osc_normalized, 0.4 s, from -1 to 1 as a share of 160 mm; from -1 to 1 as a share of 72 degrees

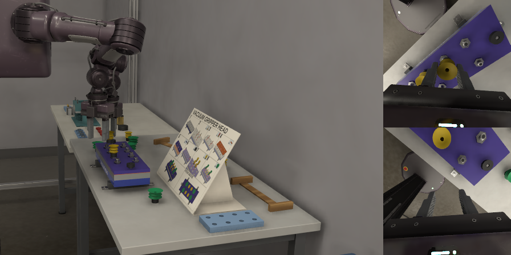R 286 -120 192, 0 0 -100, 71 -70 0, 47. L 360 33 156, 0 0 -100, 71 71 0, 36. Base. Camera -5 -1804 640, 35 91 -23, 94 -35 4

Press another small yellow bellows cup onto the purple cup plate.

[-0.001, 0.003, 0.001, 0.000, 0.000, 0.000, 0.14, -0.001, -0.062, -0.049, 0.002, 0.000, 0.000, 0.55, 0.000, 0.000, 0.000]
